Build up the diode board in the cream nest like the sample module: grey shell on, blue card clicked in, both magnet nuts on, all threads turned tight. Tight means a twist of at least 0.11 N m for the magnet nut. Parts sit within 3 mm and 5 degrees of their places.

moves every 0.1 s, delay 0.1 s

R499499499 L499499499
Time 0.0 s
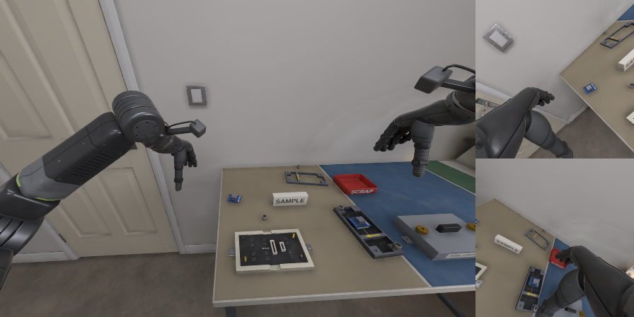C529 R591547334500600500510500599096t515488623i521606624m504606625r487607622l472604602e624545256 L460568351500600500490500401096t515512623i521394624m504394625r487393622l472396602e395557295

Lm500502500
Li498500500m500519499r500511501l500502501
Li496500500m500544485r500542494l502524507
Li495500500m501555462r502563467l506554496
Lm502540456r503550448l507561468
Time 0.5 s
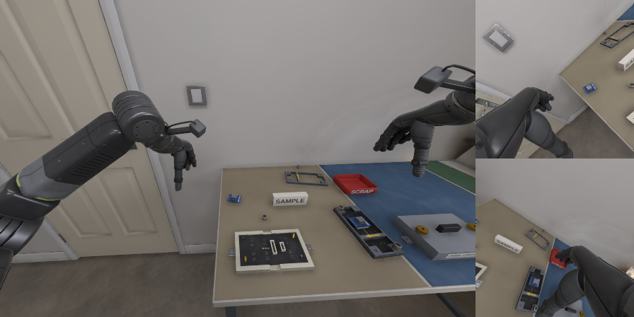C529 R591547334500600500510500599096t515488623i521606624m504606625r487607622l472604602e624545256 L460568351500600500490500401085t515512623i518395624m504428617r487423620l473411608e395557295

Li498500500r502523457l505538455
Lm501504488l501510466
Lm501501494l500499484
Lm500500495r500500498
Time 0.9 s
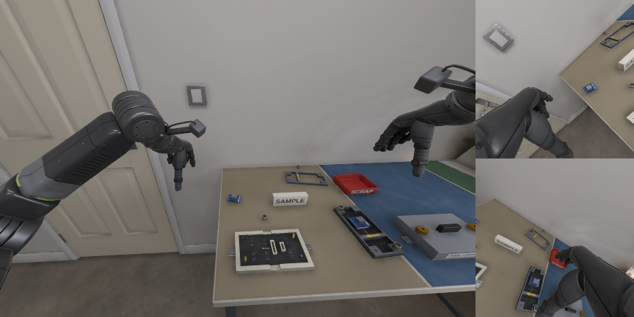C529 R591547334500600500510500599096t515488623i521606624m504606625r487607622l472604602e624545256 L460568351500600500490500401071t515512623i515395624m506456579r490461570l478461564e395557295

Lr500499496l501500497 B502498499
Lr500500498 B508492495
Lr500500498 B516483489
Lr500499499 B524474483
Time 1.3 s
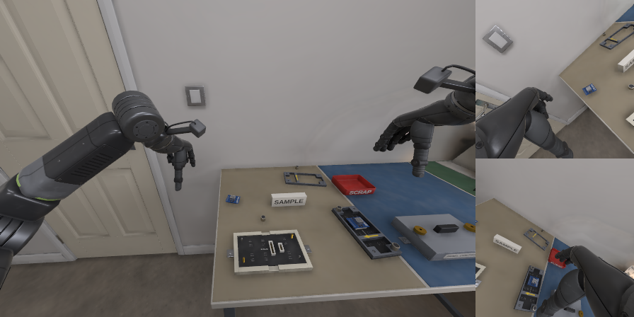C529 R591547334500600500510500599096t515488623i521606624m504606625r487607622l472604602e624545257 L460568351500600500490500401072t515512623i515394624m506456574r490461568l479461560e395557295

Lr500499499 B531466479
B537460476
B541454473
B543452470
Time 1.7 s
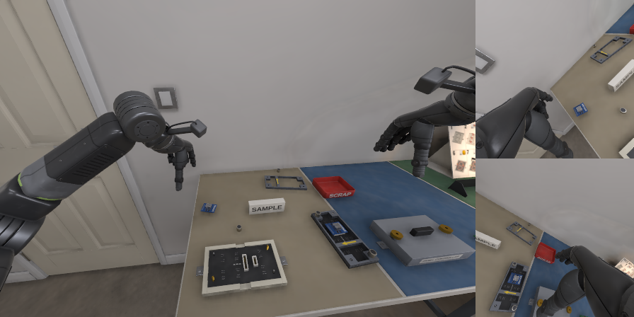C529 R592547334500600500510500599096t515488623i521606624m504606625r487607622l472604602e621545255 L461568351500600500490500401072t515512623i515394624m506456574r490460567l479461560e392557293

B545449469
B546449468
B543452470
B541455472
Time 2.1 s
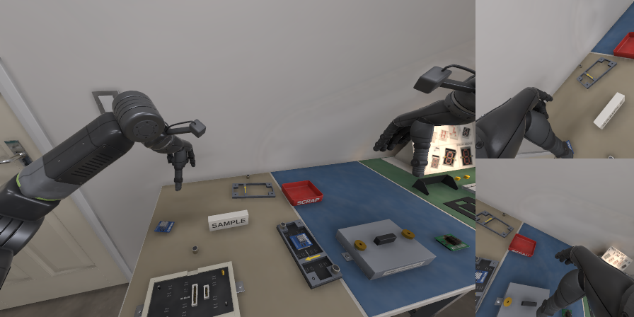C529 R591547334500600500510500599096t515488623i521606624m504606625r487607622l472604602e620544255 L460568351500600499490499401072t515512623i515394624m506456574r490460567l479461560e391557291

B537459475
B532465479
B525473483
B518481488
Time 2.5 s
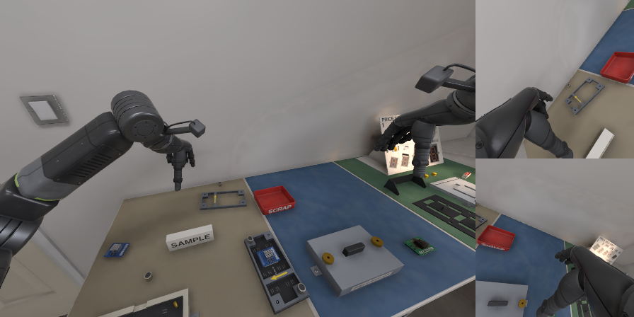C529 R591547333500600500510500599096t515488623i521606624m504606625r487607622l472604602e621544255 L460568350500600500490499401072t515512623i515394624m506456574r490460567l479461560e392556292

B510489493
hold
hold
hold
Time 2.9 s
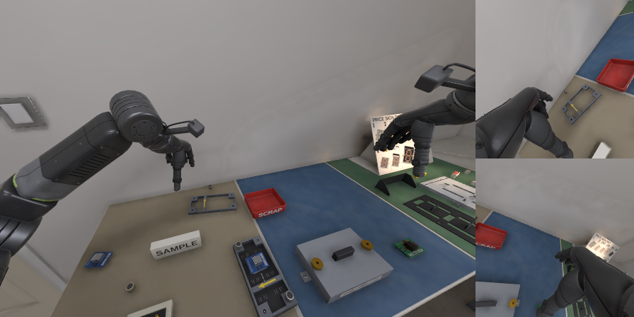C529 R591547333500600500510500599096t515488623i521606624m504606625r487607622l472604602e623544256 L459568350500600500490500401072t515512623i515394624m506456574r490460567l479461560e394556294

hold
L502500501
hold
hold
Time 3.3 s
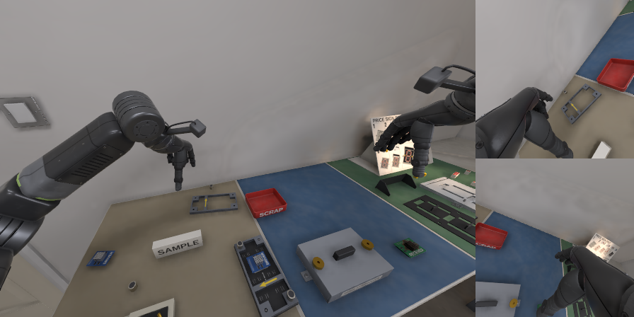C529 R591547334500600500510500599096t515488623i521606624m504606625r487607622l472604602e624545256 L460568351500600499490499401072t515512623i515394624m506456574r490460567l479461560e395557295

hold
L500503503500504502500t500498501i500502501
R499499499 L503509510501509504500t500493502i500507502
L506519520502517508500t500488501i500512501
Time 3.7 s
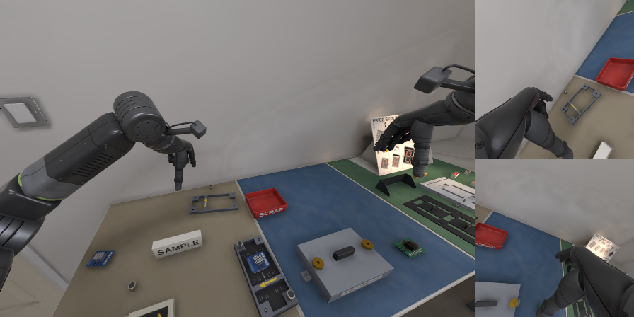C529 R591547334500600500510500599096t515488623i521606624m504606625r487607622l472604602e624545256 L460569352498600500486499401070t515511623i515396624m506456574r490460567l479461560e395557295

L508525528504524512500t500487501i500512501
L510531533506530514500i500508499
L510534535508532514500i499509499
L510536536510533514500i499510499
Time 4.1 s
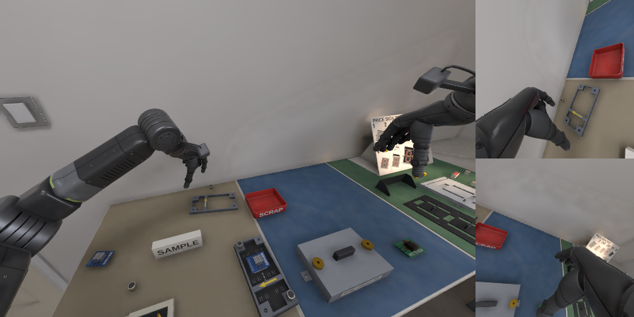C529 R591548334500600500510500599096t515488623i521606624m504606625r487607622l472604602e624545256 L464580364483598509454500411048t515496627i515411626m506456574r490460567l479461560e399560298

L509535536511534513500t500498498i500512500
L509535535513534511500t500493499i501513500
L507535536514533510500t500490499i500507500e507517502
L505536535513528507500t500489500i500505500e509516503
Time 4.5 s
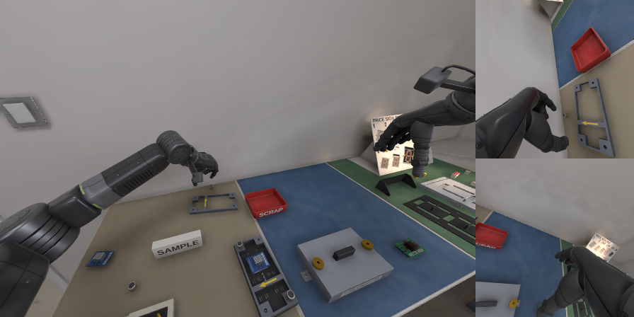C529 R591547334500600500510500599096t515488623i521606624m504606625r487607622l472604602e624545256 L467594379476591533419500442036t515492624i515426625m506457574r490460567l479461560e403567300

L503533533511522505500t500489500i500503500
L500532529508515503500t500498500i500501500
L499527524505508501500t501488498i502515497m500500499r500500498l500500498
L497521519502503500500t500499500i500501500m500500501r500500499l500500499
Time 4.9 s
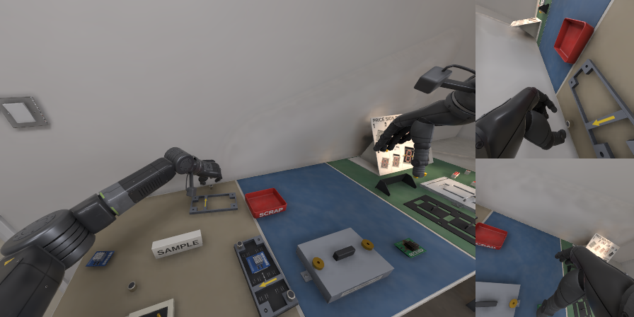C529 R591547334500600500510500599096t515488623i521606624m504606625r487607622l472604602e624545256 L469608393481584550406499466024t515482624i515429625m506457574r490460567l479461560e407574301

L498514513t500497500m500500501
L498507506t500490498i500507498m500500499
Lt502472492i503526491m500500497r500500497l500499498
Lt500498500i500501500m501500500r500500501l500500501
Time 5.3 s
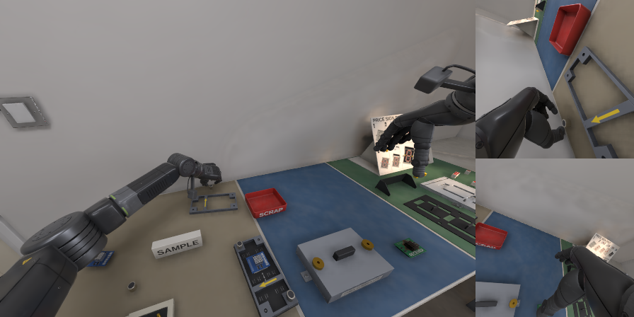C529 R591547334500600500510500599096t515488623i521606624m504606625r487607622l472604602e624545256 L468613398482584551405500468010t516472623i516437624m506457573r490460566l479461559e412577302

Lt499510503i498486504m500500502r500500501
Li498482505
hold
hold
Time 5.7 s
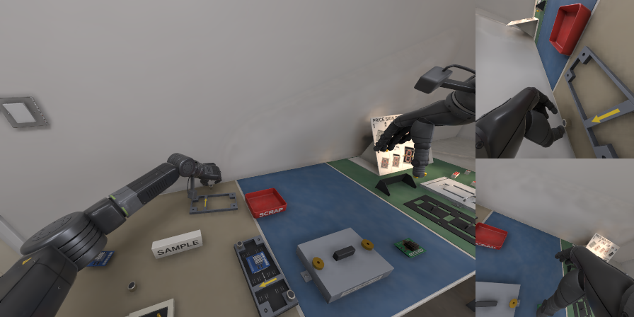C529 R591547334500600500510500599096t515488623i521606624m504606625r487607622l472604602e624545256 L468613398482584551405500468016t515475624i515431626m506457575r490460566l478461560e412577302

L499498498t500501500
L499497498
hold
L500498499
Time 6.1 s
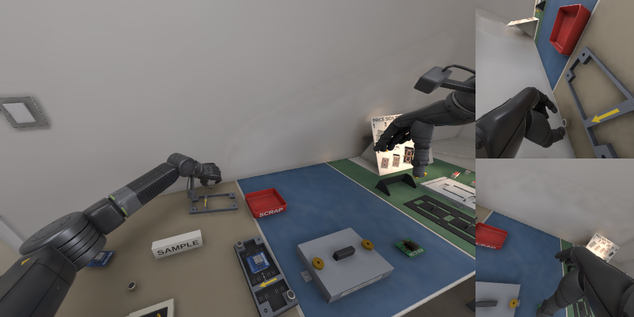C529 R591547334500600500510500599096t515488623i521606624m504606625r487607622l472604602e624545256 L468613398482584551405500468018t515476624i515430626m506457575r490460566l478461560e411577302

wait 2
L499504502
L498510504
L497515507
L496516508
